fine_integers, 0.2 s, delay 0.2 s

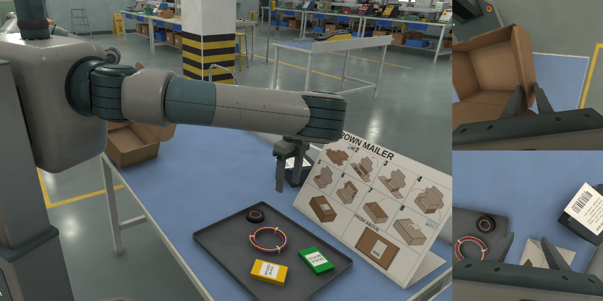R 543 -468 80, 0 1 -100, 96 -29 0, 74. L 571 370 143, 0 -1 -100, 20 98 -1, 32. Base. Camera -416 -827 684, 76 48 -43, 54 -84 1
54325,-46783,7979,-25208,-18712,-114,7362,57132,36990,14265,3160,31254,-80,3232,0,0,0

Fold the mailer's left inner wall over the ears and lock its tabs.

54332,-47006,7837,-25191,-18698,-141,7362,57136,36753,14354,3166,31272,-37,3179,-155,3101,-549
